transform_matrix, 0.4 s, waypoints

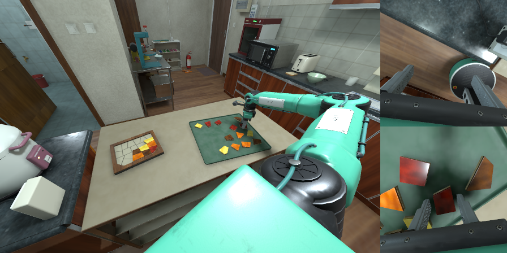R 419 -749 848, -1 -1 -100, 57 -82 0, 49. L 498 463 1057, 0 0 -100, 0 -100 0, 110. Base. Head -37 42. Camera 120 -52 1428, 59 -45 -67, -61 -79 0
right matrix: 0.820 0.572 -0.009 0.419 0.572 -0.820 -0.005 -0.749 -0.010 -0.001 -1.000 0.848; gripper: 0.049
left matrix: 1.000 0.002 -0.001 0.498 0.002 -1.000 -0.001 0.463 -0.001 0.001 -1.000 1.057; gripper: 0.110
base: 0.000 0.000 0.000
head: -0.654 0.736

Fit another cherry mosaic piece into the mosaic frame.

right matrix: 0.814 0.581 -0.008 0.419 0.580 -0.814 -0.008 -0.750 -0.011 0.001 -1.000 0.845; gripper: 0.009
left matrix: 1.000 0.002 -0.001 0.498 0.002 -1.000 -0.001 0.464 -0.001 0.001 -1.000 1.057
head: -0.642 0.737
